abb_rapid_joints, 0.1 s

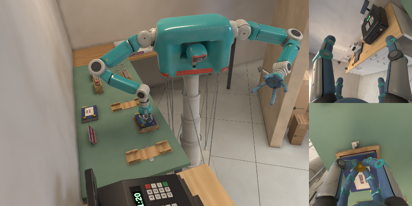R joints 26 70 -73 130 44 -69 -158, 228 -316 73, 0 -1 -100, -64 -77 0, 14, tips 0 -13 122, 14 0 122, 0 14 122, -14 0 122. L joints -6 77 -17 127 39 3 95, 429 291 354, 76 -64 -11, -63 -69 -36, 126, tips 0 73 123, 73 0 123, 0 -73 123, -73 0 123. Torso joints 649. Base. Camera 1312 -233 964, -82 -2 -57, 4 100 -8
T_ROB_R: MoveAbsJ [26.2,69.8,-73.4,130.0,44.0,-69.4,-157.8], vmax, fine, tool0;
T_ROB_R: g_MoveTo 13.7;
T_ROB_R: Set_thumb [0.0,-13.0,122.4];
T_ROB_R: Set_index [13.7,0.0,122.0];
T_ROB_R: Set_middle [0.0,14.1,122.1];
T_ROB_R: Set_ring [-13.7,0.0,121.7];
T_ROB_L: MoveAbsJ [-5.7,76.9,-16.8,127.3,39.2,3.2,95.4], vmax, fine, tool0;
T_ROB_L: g_MoveTo 126.1;
T_ROB_L: Set_thumb [0.0,72.7,123.1];
T_ROB_L: Set_index [72.8,0.0,123.1];
T_ROB_L: Set_middle [0.0,-72.8,123.1];
T_ROB_L: Set_ring [-72.8,0.0,123.1];
Set_torso [648.9];
Set_base [0.0,0.0,0.0];

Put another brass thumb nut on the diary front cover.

T_ROB_R: MoveAbsJ [26.4,66.3,-76.8,132.7,39.3,-72.7,-161.8], vmax, fine, tool0;
T_ROB_R: g_MoveTo 0.3;
T_ROB_R: Set_thumb [0.0,2.3,113.0];
T_ROB_R: Set_index [-6.6,0.0,109.5];
T_ROB_R: Set_middle [0.0,-7.1,108.7];
T_ROB_R: Set_ring [6.3,0.0,109.2];
Set_base [0.1,0.0,0.0];
